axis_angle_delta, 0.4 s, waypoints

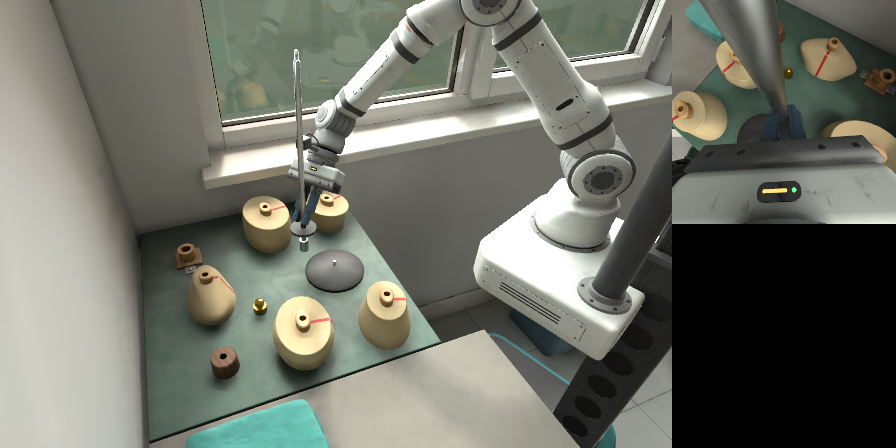R 449 445 157, -21 62 -75, 94 33 1, 11. Base. Camera -159 886 721, 59 -52 -61, -66 -75 0

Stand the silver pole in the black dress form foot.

position: -4.8 -4.4 -1.5; rotation: -0.03 0.02 1.00 12.7; gripper: 0.0
base: 0.0 0.0 0.0
